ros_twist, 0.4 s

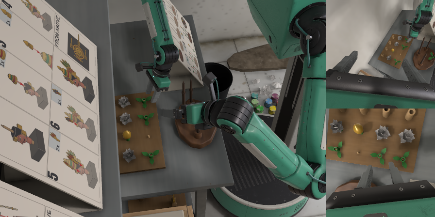R 539 -70 145, 36 6 -93, 17 -99 0, 40. L 533 309 522, 48 -69 -55, -87 -25 -43, 110. Camera 728 1007 1467, -13 -60 -79, -96 27 -5

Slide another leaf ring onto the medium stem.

right_twist: {linear: {x: 0.044, y: 0.014, z: -0.138}, angular: {x: 0.00, y: 0.00, z: 0.01}}
right_gripper: {position: 0.040}
left_twist: {linear: {x: 0.000, y: 0.000, z: 0.000}, angular: {x: 0.00, y: 0.00, z: 0.00}}
left_gripper: {position: 0.110}
